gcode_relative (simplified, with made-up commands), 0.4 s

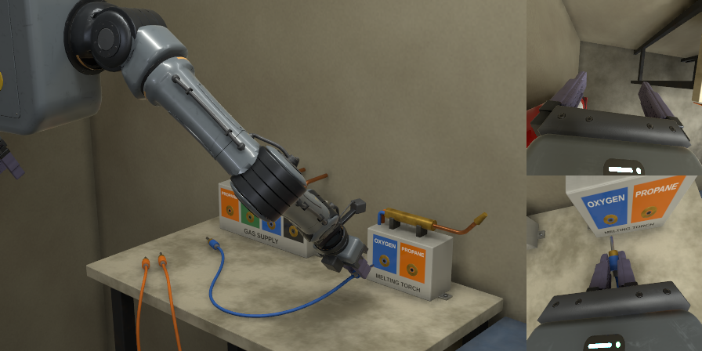R 481 -451 910, 69 -11 -72, -16 -99 0, 17. L 418 551 984, 45 -20 -87, -25 -96 9, 94. Base. Camera -1042 -1231 1674, 79 53 -31, 55 -83 -2

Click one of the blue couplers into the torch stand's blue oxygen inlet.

T1 G91 G1 X5.3 Y-1.7 Z-1.4 A0.1 B-0.1 C-1.0 S0.0
